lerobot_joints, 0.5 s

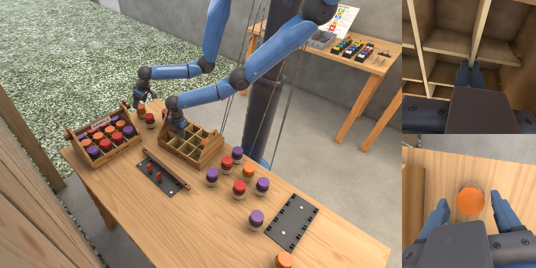R joints 31 4 91 -13 -79 41, 428 -485 929, 11 -32 -94, -95 -32 0, 68. L joints -47 34 38 8 -79 51, 396 -172 878, -18 -1 -98, 11 -99 -1, 4. Torso joints 845. Base. Camera 996 540 1759, -53 -50 -69, -69 72 1
{"right_j1.pos": 31.5, "right_j2.pos": 3.7, "right_j3.pos": 90.8, "right_j4.pos": -12.7, "right_j5.pos": -79.3, "right_j6.pos": 40.6, "right_grip.pos": 72, "left_j1.pos": -47.3, "left_j2.pos": 33.8, "left_j3.pos": 38.3, "left_j4.pos": 8.2, "left_j5.pos": -78.6, "left_j6.pos": 51.3, "left_grip.pos": 4, "t1.pos": 845.0, "forward.pos": 0.0, "left.pos": 0.0, "turn_left.pos": 0.0}

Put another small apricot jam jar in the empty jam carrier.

{"right_j1.pos": 31.5, "right_j2.pos": 3.9, "right_j3.pos": 85.8, "right_j4.pos": -13.1, "right_j5.pos": -74.4, "right_j6.pos": 41.7, "right_grip.pos": 60, "left_j1.pos": -47.4, "left_j2.pos": 34.2, "left_j3.pos": 37.2, "left_j4.pos": 8.2, "left_j5.pos": -77.8, "left_j6.pos": 51.3, "left_grip.pos": 0, "t1.pos": 845.0, "forward.pos": -0.1, "left.pos": 0.0, "turn_left.pos": 0.0}
